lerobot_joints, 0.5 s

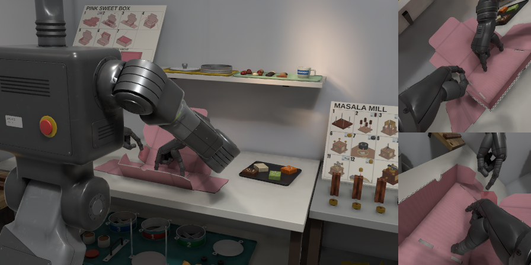R joints 48 19 -53 72 77 -70 -59, 490 -32 15, 4 1 -100, -3 100 1, 66, tips 16 -10 122, 15 99 126, 6 44 74, -10 40 66, -21 39 59. L joints 67 49 -93 121 22 -58 71, 436 118 76, 15 -5 -99, -93 34 -16, 0, tips 32 -78 94, 28 -110 121, 5 -40 64, -10 -37 59, -22 -38 54. Torso joints 372. Base. Camera -726 -688 536, 88 39 -26, 41 -91 2
{"right_j1.pos": 48.2, "right_j2.pos": 19.0, "right_j3.pos": -52.8, "right_j4.pos": 72.1, "right_j5.pos": 76.7, "right_j6.pos": -70.3, "right_j7.pos": -58.8, "right_grip.pos": 68, "right_thumb_x.pos": 15.6, "right_thumb_y.pos": -9.6, "right_thumb_z.pos": 122.3, "right_index_x.pos": 15.2, "right_index_y.pos": 98.6, "right_index_z.pos": 125.8, "right_middle_x.pos": 6.1, "right_middle_y.pos": 43.7, "right_middle_z.pos": 74.1, "right_ring_x.pos": -9.5, "right_ring_y.pos": 40.4, "right_ring_z.pos": 65.7, "right_little_x.pos": -21.5, "right_little_y.pos": 39.4, "right_little_z.pos": 59.4, "left_j1.pos": 66.7, "left_j2.pos": 49.3, "left_j3.pos": -93.4, "left_j4.pos": 121.5, "left_j5.pos": 21.7, "left_j6.pos": -58.1, "left_j7.pos": 71.0, "left_grip.pos": 0, "left_thumb_x.pos": 32.5, "left_thumb_y.pos": -77.8, "left_thumb_z.pos": 94.1, "left_index_x.pos": 28.2, "left_index_y.pos": -110.3, "left_index_z.pos": 121.0, "left_middle_x.pos": 5.2, "left_middle_y.pos": -39.9, "left_middle_z.pos": 64.1, "left_ring_x.pos": -9.9, "left_ring_y.pos": -37.2, "left_ring_z.pos": 59.3, "left_little_x.pos": -22.0, "left_little_y.pos": -37.7, "left_little_z.pos": 54.4, "t1.pos": 372.3, "forward.pos": 0.0, "left.pos": 0.0, "turn_left.pos": 0.0}

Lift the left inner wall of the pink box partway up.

{"right_j1.pos": 47.8, "right_j2.pos": 18.8, "right_j3.pos": -53.6, "right_j4.pos": 71.5, "right_j5.pos": 75.7, "right_j6.pos": -70.1, "right_j7.pos": -58.7, "right_grip.pos": 53, "right_thumb_x.pos": 18.3, "right_thumb_y.pos": -8.0, "right_thumb_z.pos": 123.2, "right_index_x.pos": 17.2, "right_index_y.pos": 93.7, "right_index_z.pos": 126.8, "right_middle_x.pos": 6.1, "right_middle_y.pos": 43.7, "right_middle_z.pos": 74.2, "right_ring_x.pos": -9.6, "right_ring_y.pos": 40.3, "right_ring_z.pos": 65.0, "right_little_x.pos": -21.1, "right_little_y.pos": 39.4, "right_little_z.pos": 58.6, "left_j1.pos": 73.5, "left_j2.pos": 65.0, "left_j3.pos": -94.1, "left_j4.pos": 122.5, "left_j5.pos": 45.0, "left_j6.pos": -52.9, "left_j7.pos": 53.3, "left_grip.pos": 1, "left_thumb_x.pos": 32.5, "left_thumb_y.pos": -77.7, "left_thumb_z.pos": 94.1, "left_index_x.pos": 28.3, "left_index_y.pos": -110.4, "left_index_z.pos": 121.0, "left_middle_x.pos": 5.2, "left_middle_y.pos": -39.9, "left_middle_z.pos": 64.0, "left_ring_x.pos": -9.9, "left_ring_y.pos": -37.2, "left_ring_z.pos": 59.5, "left_little_x.pos": -21.9, "left_little_y.pos": -37.8, "left_little_z.pos": 54.4, "t1.pos": 372.2, "forward.pos": 0.0, "left.pos": 0.0, "turn_left.pos": 0.0}
